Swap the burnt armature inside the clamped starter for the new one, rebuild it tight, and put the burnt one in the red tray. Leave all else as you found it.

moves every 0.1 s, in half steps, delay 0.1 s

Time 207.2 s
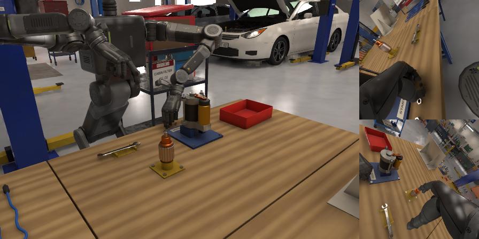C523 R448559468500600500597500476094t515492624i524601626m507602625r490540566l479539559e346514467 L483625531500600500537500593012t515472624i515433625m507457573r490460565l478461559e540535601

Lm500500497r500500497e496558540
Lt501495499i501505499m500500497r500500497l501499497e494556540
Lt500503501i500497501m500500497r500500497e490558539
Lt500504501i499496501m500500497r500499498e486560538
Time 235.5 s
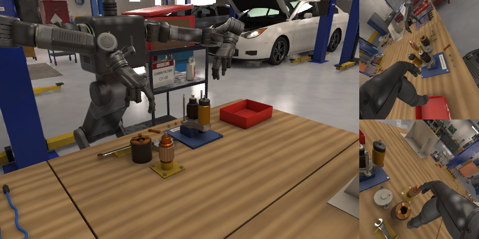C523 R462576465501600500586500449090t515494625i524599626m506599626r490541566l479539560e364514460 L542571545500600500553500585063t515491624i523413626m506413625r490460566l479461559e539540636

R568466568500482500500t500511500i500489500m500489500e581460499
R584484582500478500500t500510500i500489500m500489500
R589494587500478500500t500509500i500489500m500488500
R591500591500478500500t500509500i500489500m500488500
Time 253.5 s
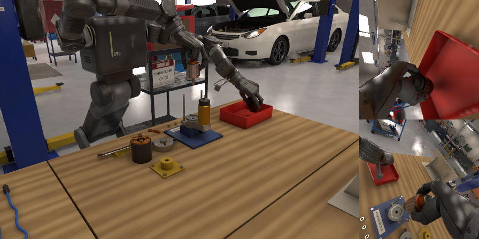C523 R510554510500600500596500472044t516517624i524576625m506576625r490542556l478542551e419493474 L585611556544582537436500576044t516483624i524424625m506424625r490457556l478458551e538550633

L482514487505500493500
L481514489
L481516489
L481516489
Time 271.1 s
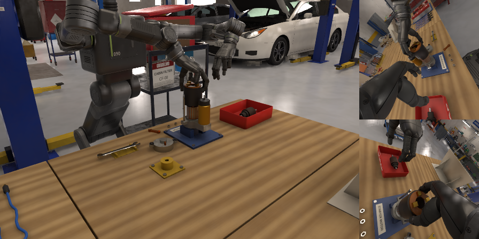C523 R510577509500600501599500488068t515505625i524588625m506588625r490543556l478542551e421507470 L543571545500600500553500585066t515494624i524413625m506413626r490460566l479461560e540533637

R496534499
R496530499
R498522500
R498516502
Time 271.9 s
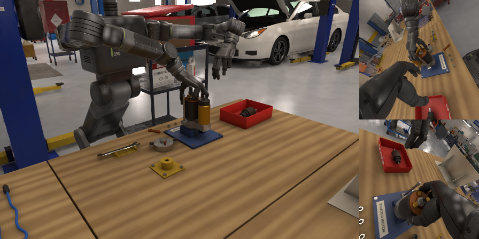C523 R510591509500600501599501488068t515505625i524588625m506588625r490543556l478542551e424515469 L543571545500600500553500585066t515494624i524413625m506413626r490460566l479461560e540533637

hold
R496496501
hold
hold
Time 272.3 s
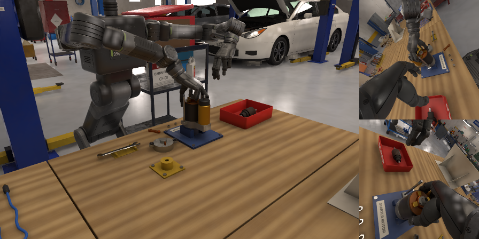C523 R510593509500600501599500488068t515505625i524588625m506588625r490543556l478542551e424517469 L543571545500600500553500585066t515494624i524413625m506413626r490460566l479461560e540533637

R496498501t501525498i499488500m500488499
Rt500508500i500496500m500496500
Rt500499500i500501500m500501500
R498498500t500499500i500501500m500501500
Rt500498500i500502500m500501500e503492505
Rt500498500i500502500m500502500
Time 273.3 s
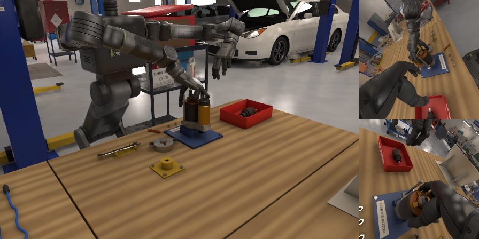C523 R510593509500600501599500488087t515495625i524597625m506597626r490540558l478541552e424516469 L543571545500600500553500585066t515494624i524413625m506413626r490460566l479461560e540533637

R496492499m501501500
R496466501r500500502l501499503
R498436500r500500502
R498418500r500500502l500499503
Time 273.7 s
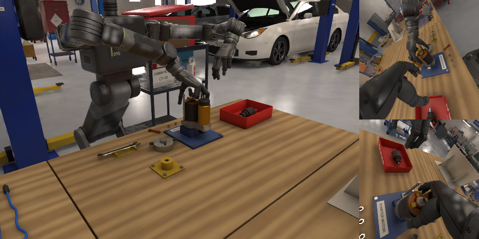C523 R510589509500600501599500488090t515494624i524599625m507599625r490540563l479539557e424514469 L543571545500600500553500585066t515494624i524413625m506413626r490460566l479461560e540533637

R496416499r500500502
R487428492500504500500r500500502
R477446482500508500500t500498500i500502500m500502500
R456470461500514500500
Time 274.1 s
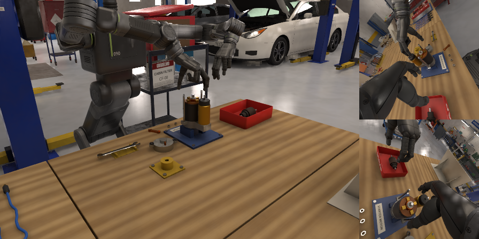C523 R509574509500600500599500487090t515494624i524599625m507599625r490540565l479539559e420505470 L543571545500600500553500585066t515494624i524413625m506413626r490460566l479461560e540533637

R432488441500520500500
R415496426500526500500e412492468
R404500416500528500500e401496470
R409514421498528500500
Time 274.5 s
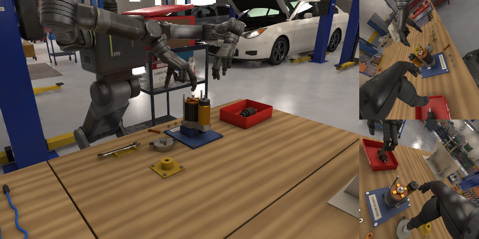C523 R494571495500600500596500471094t515492624i524601625m507601626r490540566l479539559e406502464 L543571545500600500553500585066t515494624i524413625m506413626r490460566l479461560e540534637

R420534433498524502500
R448558455500516502500
R473578476500508502500
R489590492
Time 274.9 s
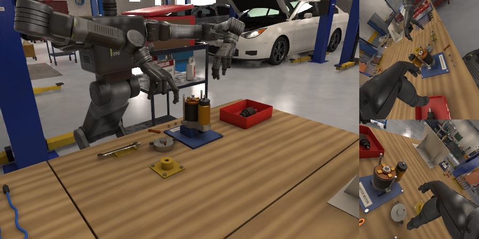C523 R480580483500600500590500457094t515492624i524601625m507601625r490540566l479539559e390507460 L542571545500600500553500585066t515494624i524413625m506413626r490460566l479461560e540533637

R496592499
R498594502e523552494
R498590502e523552498
R498582502e520552499
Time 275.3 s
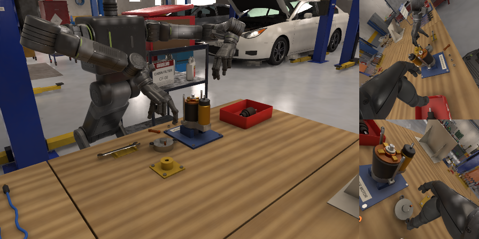C523 R479600483499600500590501456094t515492624i524601625m507601625r490540566l479539559e393518458 L543571545500600500553500585066t515494624i524413625m506413626r490460566l479461560e540534637

R498566500
R496542499
R498514500
R500498502
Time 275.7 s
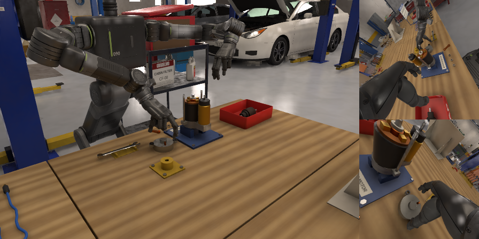C523 R479612483499600500590500456094t515492624i524601625m507601625r490540566l479539559e396527458 L542571545500600500553500585066t515494624i524413625m506413626r490460566l479461560e540533637

hold
hold
L498498500
hold
R500498500
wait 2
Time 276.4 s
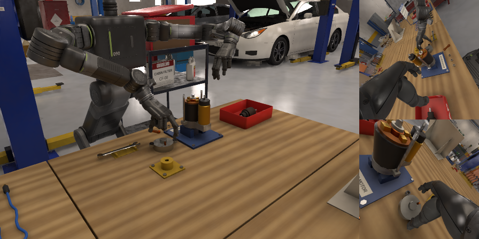C523 R479612483499600500590500456094t515492624i524601625m507601625r490540566l479539559e396527458 L543571545500600500553500585066t515494624i524413625m506413626r490460566l479461560e540533637

hold
R496514499500502498500
R494530499500504498500
R494540499
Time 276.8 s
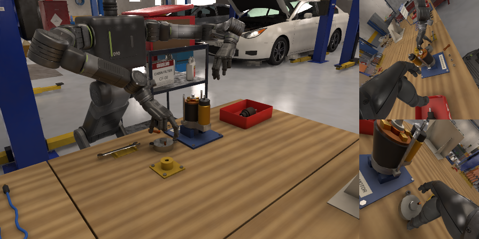C523 R479614483500600500590500456094t515492624i524601625m507601625r490540566l479539559e396528458 L543571545500600500553500585066t515494624i524413625m506413626r490460566l479461560e540533637

R498538500
R498538500
R498536500
R498522500
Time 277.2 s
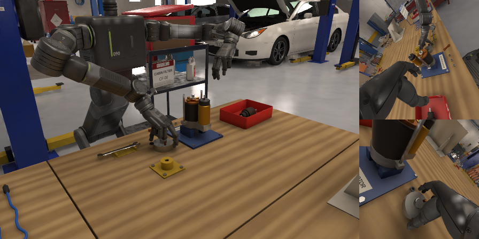C523 R479621483500600500589500455094t515492624i524601625m507601625r490540566l479539559e397534458 L543571545500600500553500585066t515494624i524413625m506413626r490460566l479461560e540533637

Rt500503500i500497500m500498500
Rt500505500i500495500m500496500
Ri500495500m500495500
R498498502t500504500i500495500m500495500
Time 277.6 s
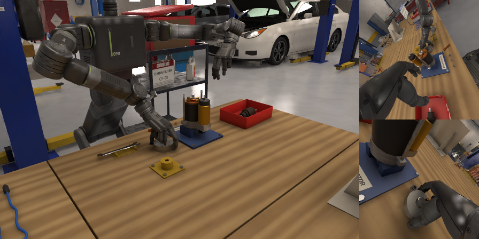C523 R479624483500600500589500455087t515496624i524597625m507598625r490540566l479539559e398536459 L543571545500600500553500585066t515494624i524413625m506413626r490460566l479461560e540533637

Rt500505500i500495500m500495500
Rt500505500i500495500m500495500
Rt500505500i500495500m500495500
Rt500499500i500501500m500495500
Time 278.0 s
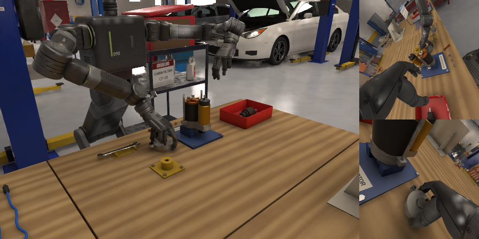C523 R479624483500600500589500455076t515501624i524592625m507592625r490540566l479539559e398537459 L543571545500600500553500585066t515494624i524413625m506413626r490460566l479461560e540533637

Rt500507501i499497501m500498500
Rt501519500i499492500m500493499r500501498l500501498
Rt501531498i499486500m500488498r500500497l501500497
Rt502531498i499485500m499486499r500500497l501501497
Rt501531497i499484500m499485498r500500497l501501497
Rr500500497
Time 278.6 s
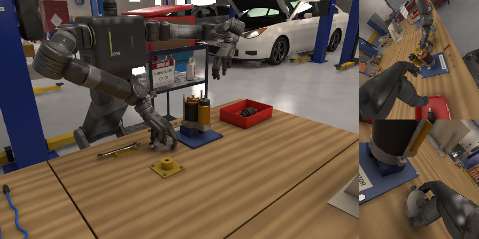C523 R479625483500600500589500455072t515504625i524591625m506591625r490540563l479539556e398537459 L543571545500600500553500585066t515494624i524413625m506413626r490460566l479461560e540533637

Rm500485498r500500497l500500498
Rt502530497r500500497l500500498
hold
R498496500r500501497l500501498
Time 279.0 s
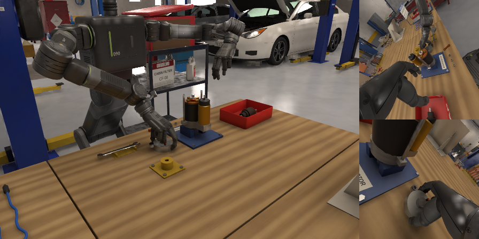C523 R479625483500600500589500455072t515504625i524590626m506591625r490540559l479540553e398537459 L543571545500600500553500585066t515494624i524413625m506413626r490460566l479461560e540533637

R498486500
R498472500
R498452500
R498434502r499501499l500501499e492456497
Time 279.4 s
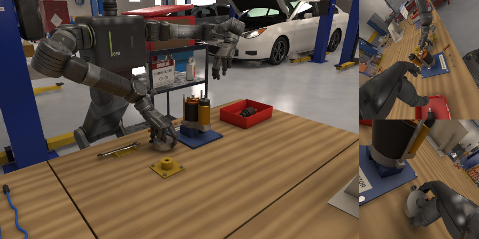C523 R479621483500600500589500455072t515504625i524590626m506591625r490541557l478541552e397535458 L543571545500600500553500585066t515494624i524413625m506413626r490460566l479461560e540533637

R498422502e488444496
R498418502e486446498
R498416500e484446499
R498414500e484444501 Le500498502
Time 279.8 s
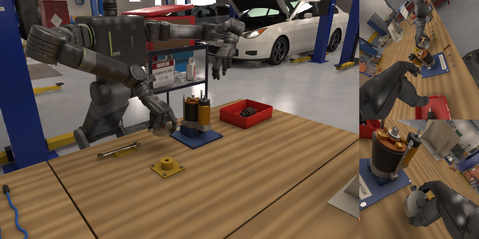C523 R479605483500600500589500455072t515504625i524590626m506591625r490542556l478542551e395525458 L543571545500600500553500585066t515494624i524413625m506413626r490460566l479461560e540533637

R498416500e483446503
R498416502e483446505
R500416500
R501418504500498500500
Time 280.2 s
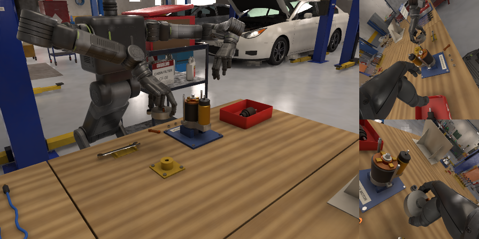C523 R479588483501600500589499455072t515504625i524590626m506591625r490542556l478542551e391514458 L543571545500600500553500585066t515494624i524413625m506413626r490460566l479461560e540533637

R510424512500496500500
R519438519500494500500
R533454532500490500500
R544470543500484500500
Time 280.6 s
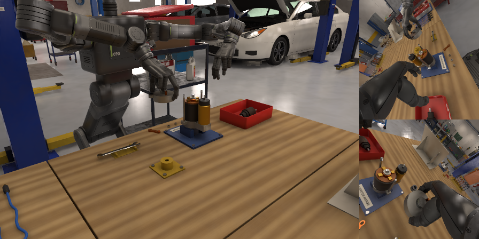C523 R482574485501600500591499458072t515504625i524590626m506591625r490542556l478542551e391505460 L542571545500600500553500585066t515494624i524413625m506413626r490460566l479461560e540533637

R558484556500480500500e566484519
R571492566500476498500e581488525
R574496570500476498500
R570498568500478498500
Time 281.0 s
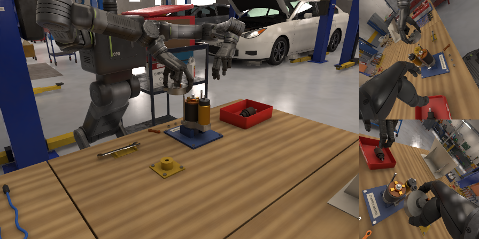C523 R496571497501600500596499472072t515504625i524590626m506591625r490542556l478542551e404502464 L543571545500600500553500585066t515494624i524413625m506413626r490460566l479461560e540533637

R558498558500480498500
R544498543500484498500
R526504526500490500500
R514510514500494500500
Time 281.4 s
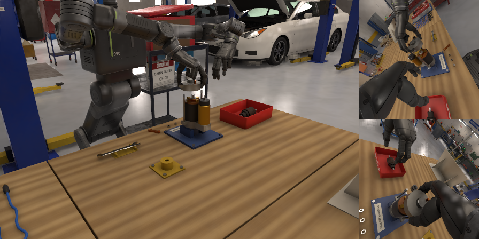C523 R508572509501600500599499485072t515504625i524590626m506591625r490542556l478542551e418503469 L543571545500600500553500585066t515494624i524413625m506413626r490460566l479461560e540533637

R505508507
hold
R496498499500500498500
R496496499
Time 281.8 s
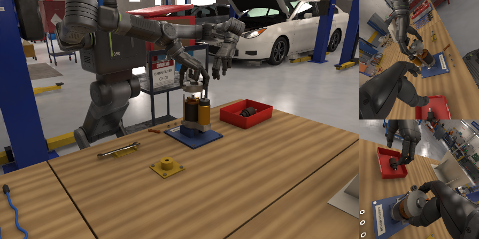C523 R510573510500600500599500487072t515504625i524590626m506591625r490542556l478542551e421504470 L543571545500600500553500585066t515494624i524413625m506413626r490460566l479461560e540533637

hold
R498498500
R498506500
R496514499500502500500
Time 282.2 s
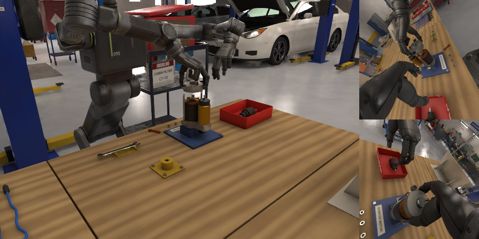C523 R510574510501600500599499487072t515504625i524590626m506591625r490542556l478542551e421504470 L543571545500600500553500585066t515494624i524413625m506413626r490460566l479461560e540533637

R496518499500502502500
R496518499
R498510500
R496504499
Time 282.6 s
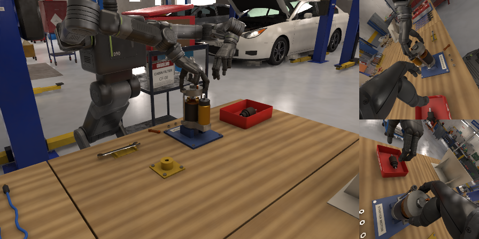C523 R510578510500600500599500486072t515504625i524590626m506591625r490542556l478542551e422506470 L543571545500600500553500585066t515494624i524413625m506413626r490460566l479461560e540533637

R496504499
R496510499
R498510500
R498510500
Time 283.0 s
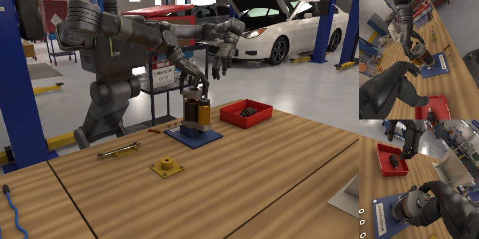C523 R510580510500600500599500486072t515504625i524590626m506591625r490542556l478542551e422508470 L543571545500600500553500585066t515494624i524413625m506413626r490460566l479461560e540533637

R498512500
R498512500t500530497m501485498r500501500
R496512499e506502503
R496512499
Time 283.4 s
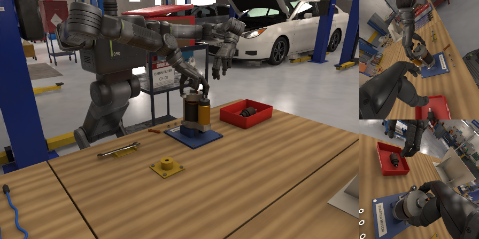C523 R510582510500600500599500486072t516504625i524590626m506591625r490542556l478542551e423509470 L543571545500600500553500585066t515494624i524413625m506413626r490460566l479461560e540533637

R496512499
R498512502
R498506500
hold
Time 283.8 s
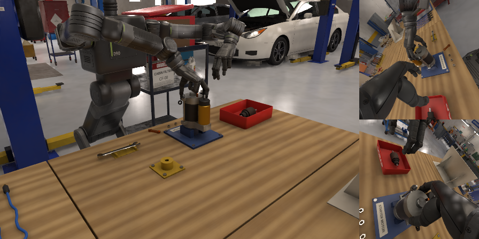C523 R510586510500600500599500486072t515503625i524590626m507591625r490543556l478542551e424510470 L543571545500600500553500585066t515494624i524413625m506413626r490460566l479461560e540533637

hold
hold
hold
hold
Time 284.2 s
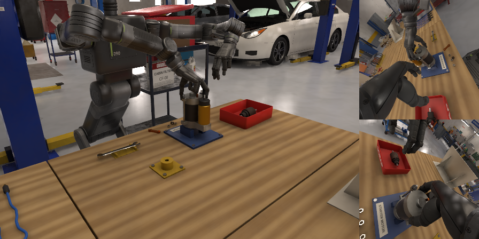C523 R510586510500600500599500486072t515503625i524590626m507591625r490543556l478542551e424511470 L543571545500600500553500585066t515494624i524413625m506413626r490460566l479461560e540533637

R496498499
hold
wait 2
Lt500502500i498497500m500505498
Lt500507501i496491501m499519490
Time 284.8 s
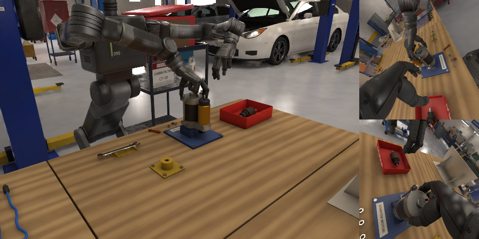C523 R510586510500600500599500486072t515503625i525590626m507591625r490543556l478542551e424511470 L543571545500600500553500585066t515494624i524413625m506413626r490460566l479461560e540533637

Lt500514500i494487500m499539470
Lt500515498i493487498m500536456
Li495491498m501521462
hold
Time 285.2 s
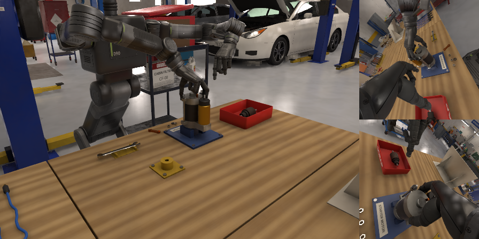C523 R510586510500600500599500486072t515503625i525590626m507591625r490543556l478542551e424511470 L543571545500600500553500585068t515509624i517398625m505454587r490460566l479461560e540533637

Lm501501493
hold
Lm500500499
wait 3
Rt500515500i499492500m500492500 Lt500489502i499511502
Rt500499500i500499500m500499500 Lt500485501i499516500
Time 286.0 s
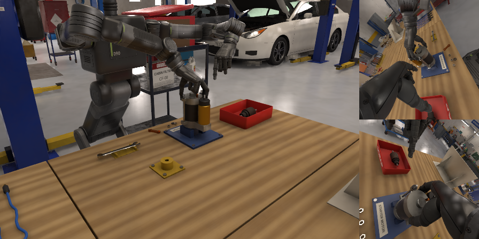C523 R510586510500600500599500486072t515503625i525590626m507591625r490543556l478542551e424511470 L543571545500600500553500585071t515512623i515394624m506456575r490460566l479461560e540533637

Ri500501500m500501500 Lt500484497i500516497
Rt500499500i500502500m500502500 Lt500488491i500512490
R496498499t500499500i500502500m500502500 Lt501488484i501511484
Rt500498500i500503500m500503500 Lt501491486i501510487
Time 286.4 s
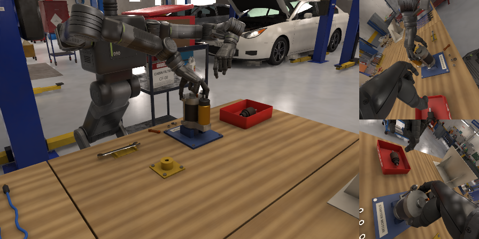C523 R510586510500600500599500486077t516501624i525593625m507593625r490543556l478542551e424511470 L543571545500600500553500585040t515491618i515416618m506456575r490460566l479461560e540533637

Rt500492500i499507500m500507500r500499502l500499503 Lt501489491i501510493
Rt500493500m499506500r500498506 Lt501489496i501510498
Rr500500505l501498506 Lt501490499i501511500
Rr500500503l500499503 Lt501491500i501505500
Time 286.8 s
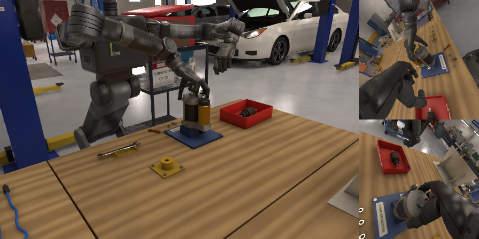C523 R510586509500600500599500486091t515493624i524600625m507600625r490541560l478541553e423511470 L543571545500600500553500585020t517478607i517430608m506456575r490460566l479461560e540533637

Rr500500502l500500503 Lt500498500i500501499
Rr500500502l500500502 Lt500502499i501504498m500500499r500500499l500500499
Rr500500502 Lt500504500i500502500m500500499r499500500l500499500
Rr500500502 Lt500498500m500499500r500500501
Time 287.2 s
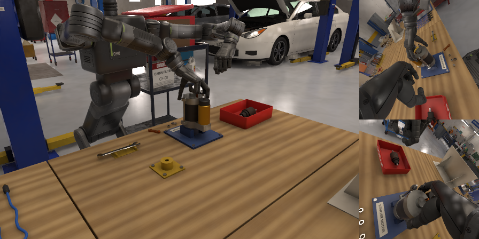C523 R510586510500600500599500486092t515493624i524600625m506600625r490541563l478540557e423511470 L543571545500600500553500585014t517474606i518435607m506457574r490460566l479461559e540533637

Rl501500501 Lm500500501r500500501
Lt500497500i500501500
Rr500499501 Lt501495498i501506497m500500498r500500498l500500498
Rl500499501 Lt500499500i500501500m500500499r500500499l500501500
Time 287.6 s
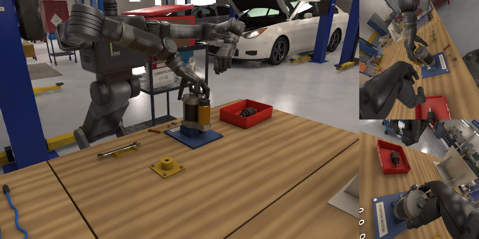C523 R510586510500600500599500486092t515493624i524600625m506600625r490541565l479540559e424511470 L543571545500600500553500585011t517472606i518436608m506457574r490460566l479460560e540533637

R496484499r500499501 L479502503i500499500m500500501
R496458499 L450512510500498500500t500501501m500500501r500500501
R496436499 L418524517500494498500m500500501
R496428501 L393532522500492498500
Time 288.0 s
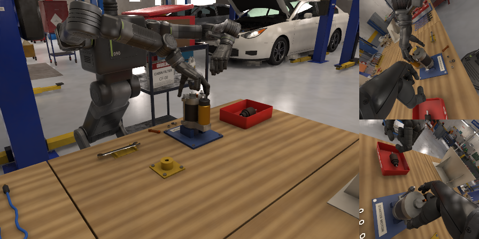C523 R510581509500600500599500486092t515493624i524600625m506600625r490540566l478539559e423509470 L536573546500600500552500586009t517471607i518436607m506457574r490460566l478461560e539533639

R481436491500502500500 L380536517500492500500
R460452473 L377540509500492500500
R436468453500504500500 L380546493500492500500
R415476438500504500500 L381550473500494502500
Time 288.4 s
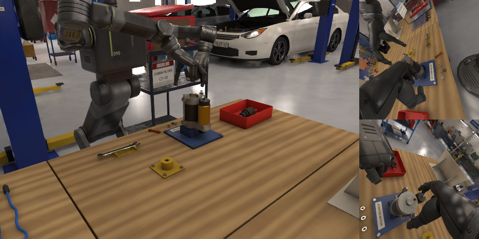C523 R504569506500600500599500485092t515493624i524600625m506600625r490540566l478539559e416502469 L512581550501600500547499589009t517471607i518436607m506457574r490460566l478461560e537535646

R404480430500504500500e390492468 L390550452500494502500
R400482429500504500500e381496473 L401552436500492500500e518540400
R401480432500504500500e378504481 L410554427500492500500
R401480432500504502500 L415554422498494500500
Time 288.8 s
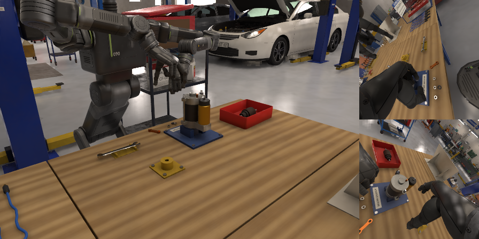C523 R484565492501600500598499482092t515493624i524600625m506600625r490540566l478539559e393501462 L490593539500600501542499591009t517471607i518436607m506457574r490460566l478461560e540543631

R399482431500506502500 L417556420498494500500
R399480433 L421556425498494500500
R403480434500504500500 L433562439500494500500
R410482439500504502500 L456564459
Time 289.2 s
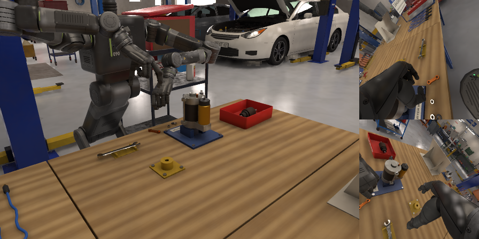C523 R466562479501600500598499479092t515493624i524600625m506600625r490540566l478539559e366506461 L474604524500600500539500592009t517471607i518436607m506457574r490460566l478461560e536555606

R425484450500504502500 L479568478
R443486465e434522522 L493568493
R467490479500502500500e461510516 L500552500
R487494492e487508506 L502524502
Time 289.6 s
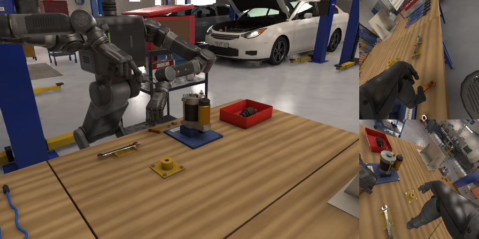C523 R448559468501600500597499476092t515493624i524600625m506600625r490540566l478539559e347513466 L468619518500600501538499593009t517471607i518436607m506457574r490460566l478461560e530565599

Re500506500 L502504502
R500500500500500502500
hold
hold
